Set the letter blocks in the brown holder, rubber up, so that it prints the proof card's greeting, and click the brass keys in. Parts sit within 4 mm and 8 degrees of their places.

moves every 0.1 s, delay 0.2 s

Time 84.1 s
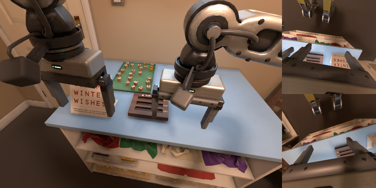C541 R522567302500600500403500525110e590524283 L467554301500600500403500524110e399486281 E514540

hold
B505500497
B517500488
B533499477
B546499468
B553498464
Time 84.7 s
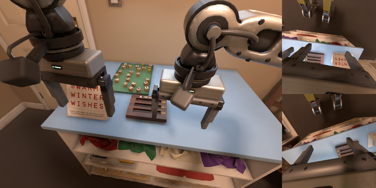C540 R525567304500600500404500528110e593524283 L471554305500600500404500528110e403486287 E514540

B553498464
L501500500 B547499468
B535499475
B519500486
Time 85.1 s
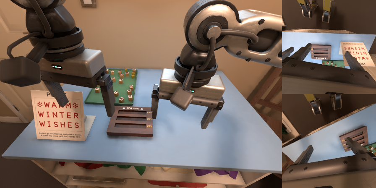C540 R525564305500600500404500527110e593521284 L471551306500600500404500527110e402482287 E514540

L499499497
hold
hold
hold
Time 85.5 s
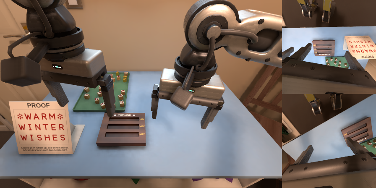C540 R525565300500600500404500526110e593522280 L470552300500600500404500526110e402483281 E514540

hold
hold
hold
B500500505
B500500513
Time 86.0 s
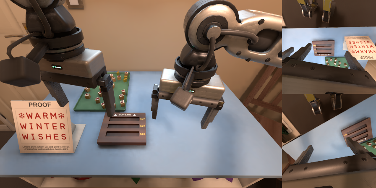C541 R524564303500600500403500526110e592522283 L469552303500600500403500526110e401483283 E514540

B500500522
B500500531
B500500539
R499500500 L499500500 B500500547
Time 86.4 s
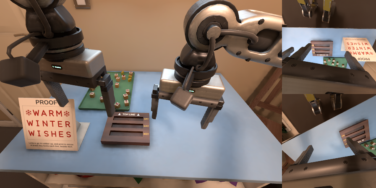C541 R521565304500600500403500523110e590522285 L467552302500600500403500523110e399483281 E514540

B500500554
B500500561
B500500567
L500500499 B500500572
